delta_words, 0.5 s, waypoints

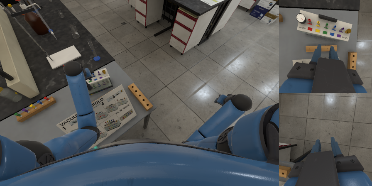R 507 660 295, 28 88 39, 81 0 -58, 36. L -341 613 438, -17 90 39, 89 -3 45, 29. Base. Camera 885, 0 88 48, 100 0 0

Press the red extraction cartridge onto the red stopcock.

R right 1 L right 1 B477592500
